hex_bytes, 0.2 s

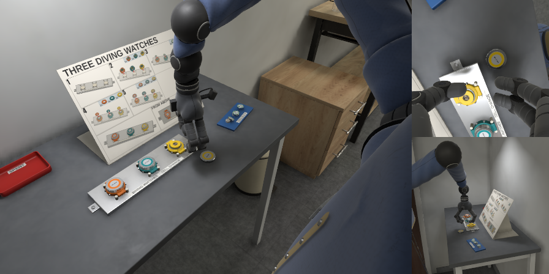R -48 570 651, 0 100 0, 38 0 -92, 44, tips 0 -34 159, 15 32 160, -15 32 160. Base. Camera 1511, 0 65 76, 100 0 0

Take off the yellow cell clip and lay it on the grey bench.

70D75681F7F8808CE5B60800800800800800800800800800800800800
